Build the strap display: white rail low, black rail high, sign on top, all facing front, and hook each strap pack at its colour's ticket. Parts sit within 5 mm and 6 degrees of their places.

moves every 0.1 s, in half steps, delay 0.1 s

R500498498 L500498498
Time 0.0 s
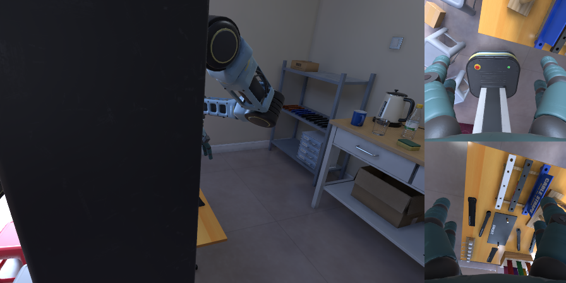C524 R490617471500600500418500443112t519434631i519566631m481566631r481434631e540545415 L407632416500600500583500556112t519566631i519434631m481434631r481566631e398566340

R492492493500494500500
R479484486500486500500
R460470475500474500500
R443458464500464500500
R433450457500456500500
R427444453500452500500
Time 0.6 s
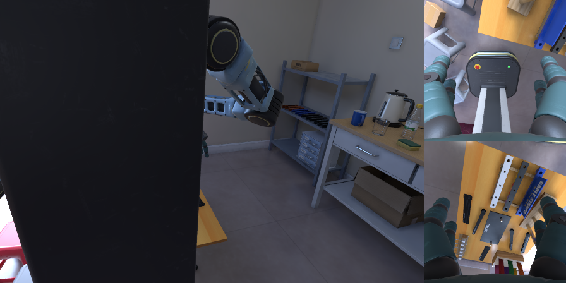C524 R486614468500600500424500435112t519434631i519566631m481566631r481434631e540545416 L407632416500600500583500556112t519566631i519434631m481434631r481566631e398566340

R428442449500450500500
R428440449500450500500
R433446451500452500500
R441452458498458500500
R458464469498470500500
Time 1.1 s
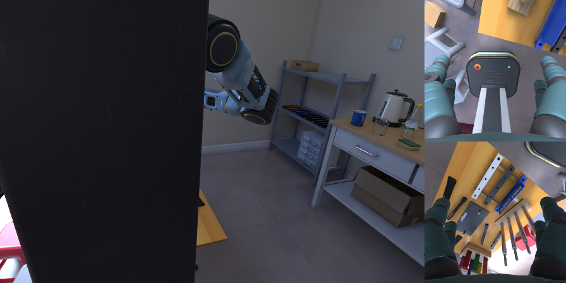C524 R472603459501600501448501414112t519434631i519566631m481566631r481434631e537545419 L407632416500600500583500556112t519566631i519434631m481434631r481566631e398566340

R473478480
hold
hold
hold
hold
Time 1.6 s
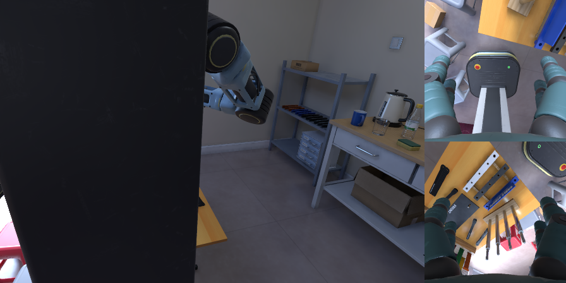C524 R467599456501600500460500408112t519434631i519566631m481566631r481434631e534545421 L407632416500600500583500556112t519566631i519434631m481434631r481566631e398566340

hold
hold
R500498496
hold
hold
R500498496
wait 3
Le486496503
Le471494506
hold
hold
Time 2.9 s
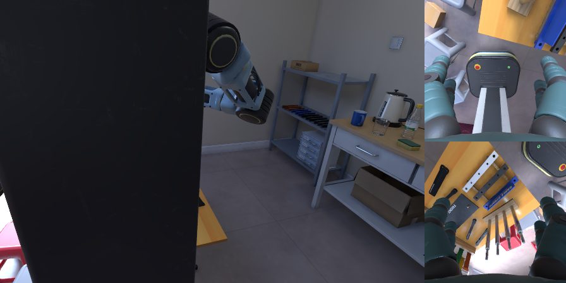C524 R467599456501600500460500408112t519434631i519566631m481566631r481434631e534545420 L407632416500600500583500556112t519566631i519434631m481434631r481566631e396565341

hold
hold
hold
hold
B500497500
B501492501
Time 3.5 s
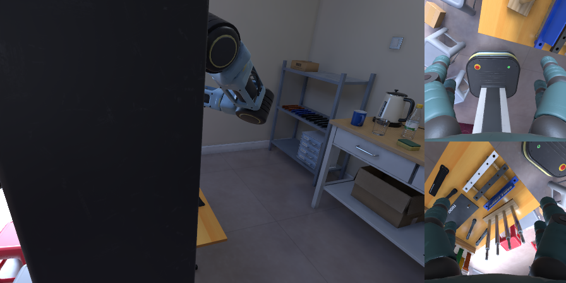C524 R467599456501600500460500408112t519434631i519566631m481566631r481434631e535545421 L407632416500600500583500556112t519566631i519434631m481434631r481566631e395565341

R500498498 L500500498 B502487502
B503482503
B503478503
B503473504
B504469505
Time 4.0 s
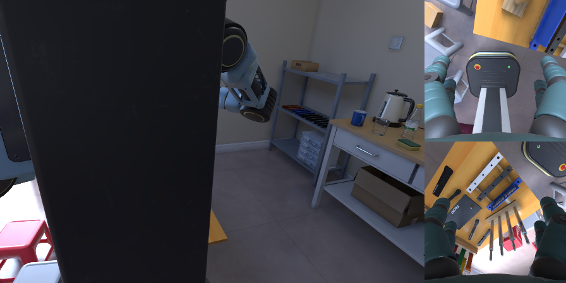C524 R471599460501600500461500408112t519434631i519566631m481566631r481434631e539545426 L412632420500600500582500557112t519566631i519434631m481434631r481566631e400565345

B505464506
B505461506
B506457506
B507453506
B507449507
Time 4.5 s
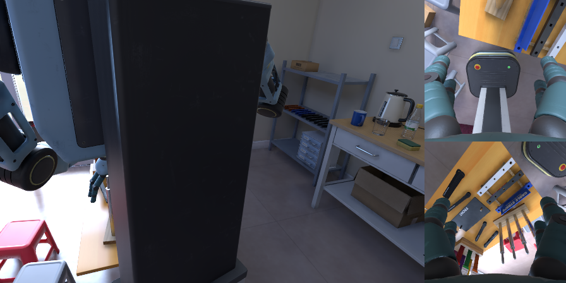C524 R484599475501600500463500407112t519434631i519566631m481566631r481434631e554545444 L426632433500600500581500559112t519566631i519434631m481434631r481566631e417565360

B507446508
B508443509
B508440509
B508438509
B509436509
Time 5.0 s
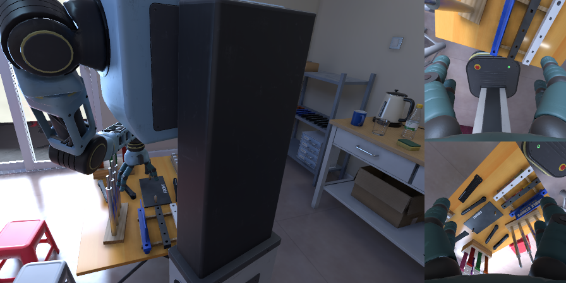C524 R501599495501600500466500406112t519434631i519566631m481566631r481434631e573545467 L444632452500600500579500561112t519566631i519434631m481434631r481566631e439565379

B509434510
B509433510
B510432510
B510431510
B510430511
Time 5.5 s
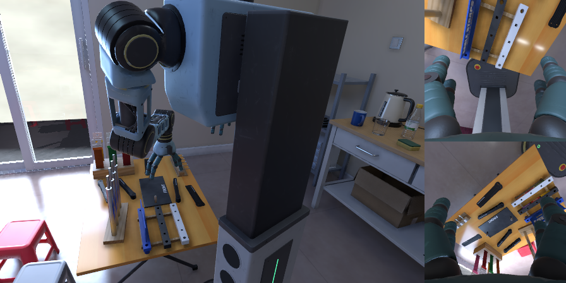C524 R521599520501600500469500405112t519434631i519566631m481566631r481434631e593545495 L465632475500600500577500564112t519566631i519434631m481434631r481566631e462565402

B509430511
B510430510
B510430510
B510431510
B509433510
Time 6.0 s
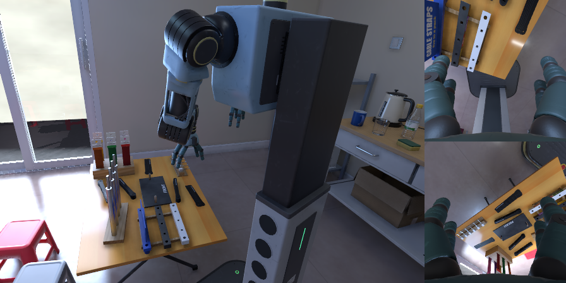C524 R540599547501600500473500404112t519434631i519566631m481566631r481434631e614545524 L486632500500600500574500567112t519566631i519434631m481434631r481566631e486565427

B509434510
B509436510
B508438509
B508440508
B508443508
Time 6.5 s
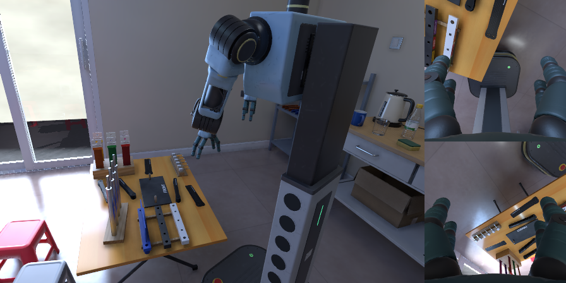C524 R557599572501600500476500403112t519434631i519566631m481566631r481434631e631545552 L505632523500600500572500569112t519566631i519434631m481434631r481566631e507565450

B508446508
B507449508
B506453507
B506457507
B505460506
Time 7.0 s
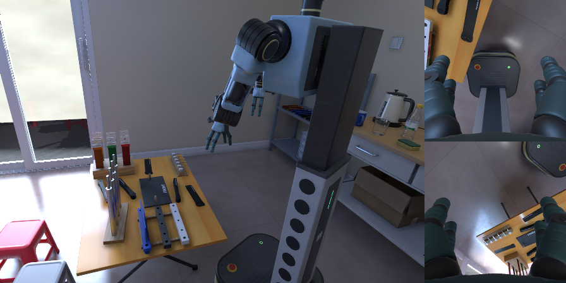C524 R570599593501600500478500402112t519434631i519566631m481566631r481434631e644545574 L520632543500600500570500571112t519566631i519434631m481434631r481566631e523565468

B505464505
B504469504
B504473504
B503478504
B502482503
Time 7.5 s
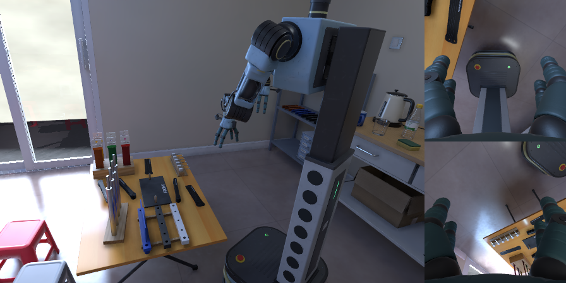C524 R578599606501600500480500402112t519434631i519566631m481566631r481434631e652545587 L528632555500600500569500572112t519566631i519434631m481434631r481566631e532565480

B501487502
B501492501
B501496500
B506496501
B514491503
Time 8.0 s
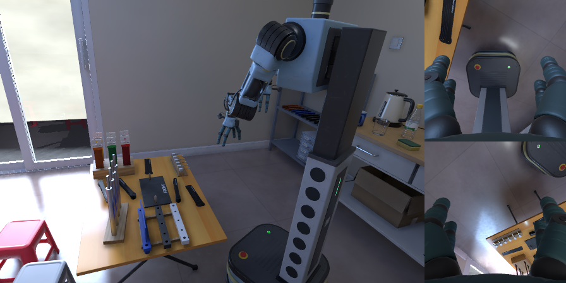C524 R581599610501600500481500402112t519434631i519566631m481566631r481434631e654545590 L531632559500600500569500573112t519566631i519434631m481434631r481566631e535565483

B525484505
B535477507
B543471508
B550467509
B554465510
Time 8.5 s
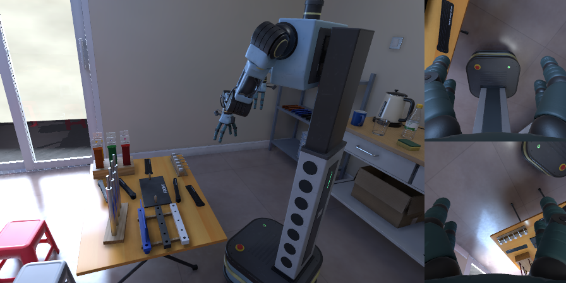C524 R573599628501600500483500401112t519434631i519566631m481566631r481434631e646545614 L525632576500600500567500574112t519566631i519434631m481434631r481566631e529565504

B557463511
B557463511
B555464511
B550467510
B545470509
